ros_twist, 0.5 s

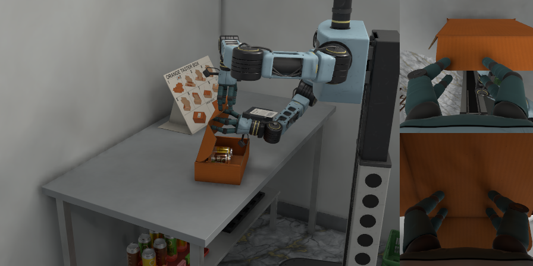R 480 -17 199, 99 0 17, 0 100 -1, 75, tips 19 -46 131, 19 46 131, -19 46 131, -19 -46 131. L 429 62 291, 1 0 -100, 0 -100 0, 54, tips 19 35 131, 19 -36 131, -19 -35 131, -19 36 131. Base. Camera 126 1829 922, 21 -90 -38, -98 -22 0

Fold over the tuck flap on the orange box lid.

right_twist: {linear: {x: 0.000, y: 0.000, z: 0.001}, angular: {x: 0.00, y: 0.00, z: 0.00}}
right_gripper: {position: 0.076}
right_thumb: {thumb_x: 0.000, thumb_y: 0.000, thumb_z: 0.000}
right_index: {index_x: 0.000, index_y: 0.000, index_z: 0.000}
right_middle: {middle_x: 0.000, middle_y: 0.000, middle_z: 0.000}
right_ring: {ring_x: 0.000, ring_y: 0.000, ring_z: 0.000}
left_twist: {linear: {x: -0.021, y: 0.000, z: -0.055}, angular: {x: 0.00, y: 0.00, z: 0.00}}
left_gripper: {position: 0.055}
left_thumb: {thumb_x: 0.000, thumb_y: 0.000, thumb_z: 0.000}
left_index: {index_x: 0.000, index_y: -0.001, index_z: 0.002}
left_middle: {middle_x: 0.000, middle_y: 0.000, middle_z: 0.000}
left_ring: {ring_x: 0.000, ring_y: 0.000, ring_z: 0.000}
cmd_vel: {linear: {x: 0.000, y: 0.000}, angular: {z: 0.000}}
